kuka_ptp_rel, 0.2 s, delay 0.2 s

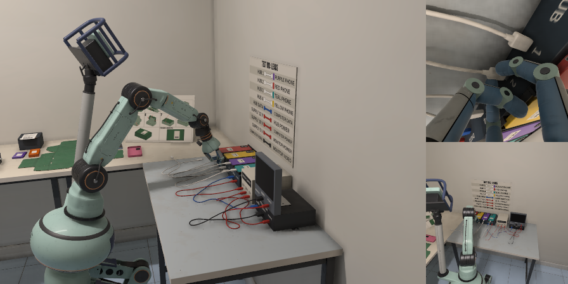R joints -22 19 93 -20 36 38, 573 193 27, 40 3 -92, 92 -6 39, 20, tips 0 28 100, 14 -1 138, -13 -1 138. Torso joints 74. Base. Camera 125 -1567 710, 22 93 -30, 97 -24 -2

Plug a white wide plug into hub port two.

PTP_REL {A1 -0.03, A2 -0.14, A3 0.28, A4 -0.09, A5 -0.12, A6 0.12}
GRIP(5.4)
